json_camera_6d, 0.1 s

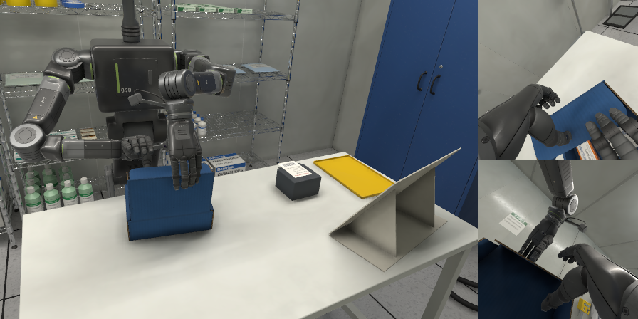R -240 16 918, 36 66 -66, 16 -74 -66, 94, tips 15 -8 124, 21 101 126, 4 101 125, -12 102 121, -28 100 104. L -159 37 880, -13 78 61, -29 -62 73, 64, tips 15 -8 124, 21 -87 125, 4 -86 125, -13 -87 121, -27 -89 109. Base. Camera 658, 6 -89 -45
{"right": {"position": [-0.240, 0.016, 0.918], "rotation": [0.921, -0.128, 0.368, 0.160, -0.737, -0.656], "gripper": 0.094, "thumb": [0.015, -0.008, 0.124], "index": [0.021, 0.101, 0.126], "middle": [0.004, 0.101, 0.125], "ring": [-0.012, 0.102, 0.121], "little": [-0.028, 0.100, 0.104]}, "left": {"position": [-0.159, 0.037, 0.880], "rotation": [-0.950, 0.081, -0.303, -0.285, -0.622, 0.729], "gripper": 0.064, "thumb": [0.015, -0.008, 0.124], "index": [0.021, -0.087, 0.125], "middle": [0.004, -0.086, 0.125], "ring": [-0.013, -0.087, 0.121], "little": [-0.027, -0.089, 0.109]}, "base": [0.000, 0.000, 0.000]}

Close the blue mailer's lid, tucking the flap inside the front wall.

{"right": {"position": [-0.263, -0.017, 0.946], "rotation": [0.945, -0.100, 0.310, 0.166, -0.672, -0.722], "gripper": 0.093, "thumb": [0.015, -0.007, 0.124], "index": [0.021, 0.101, 0.126], "middle": [0.004, 0.101, 0.125], "ring": [-0.012, 0.101, 0.121], "little": [-0.028, 0.101, 0.105]}, "left": {"position": [-0.160, 0.038, 0.882], "rotation": [-0.950, 0.081, -0.303, -0.286, -0.619, 0.732], "gripper": 0.060, "thumb": [0.015, -0.010, 0.124], "index": [0.021, -0.086, 0.125], "middle": [0.004, -0.085, 0.125], "ring": [-0.013, -0.086, 0.121], "little": [-0.027, -0.088, 0.109]}, "base": [0.000, 0.000, 0.000]}
